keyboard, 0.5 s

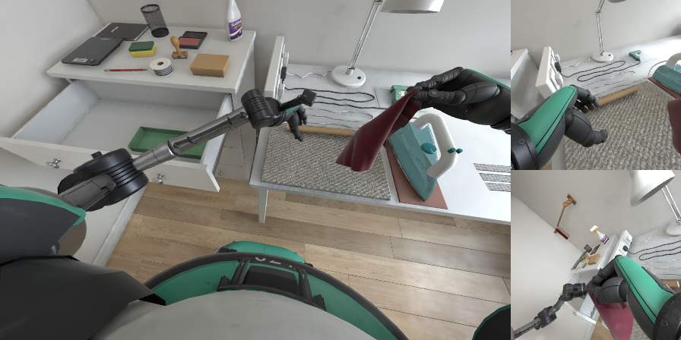R 284 207 267, -99 10 -8, -8 0 100, 0, tips 17 43 124, 21 53 126, 4 45 124, -13 47 122, -27 49 109. L 136 406 372, 52 85 -8, -23 5 -97, 50, tips 15 -14 124, 21 -79 126, 4 -80 125, -13 -80 122, -27 -81 109. Base. Camera 534, -2 87 49, 100 2 0

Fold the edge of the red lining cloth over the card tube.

L> a2 r13 s37 k5 e1 l17
